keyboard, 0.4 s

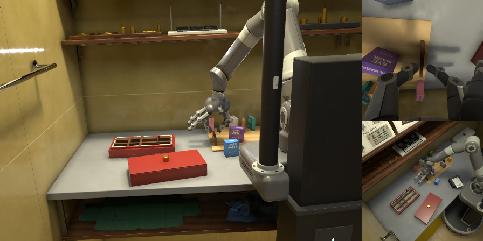R 142 526 1485, -8 98 20, -100 -8 -3, 19, tips 0 -22 176, 30 125 157, 0 20 178, -30 124 157. Camera 606, -1 31 95, 100 4 0

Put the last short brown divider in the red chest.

> f28 x13 thumb 0 8 0 middle 0 -7 0
